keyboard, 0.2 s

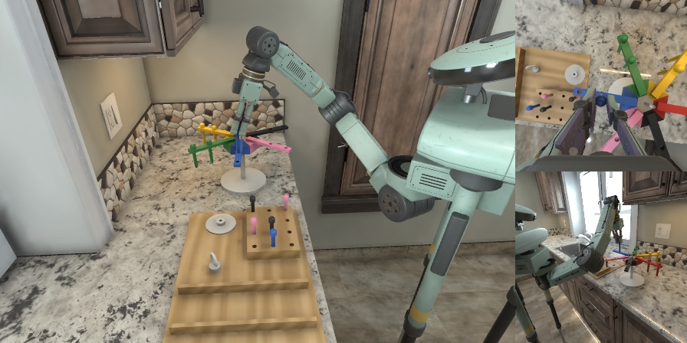R -65 381 878, -31 95 -5, -15 0 99, 16. Base. Camera 654, -1 52 85, 100 2 0

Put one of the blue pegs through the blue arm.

> f12 x5
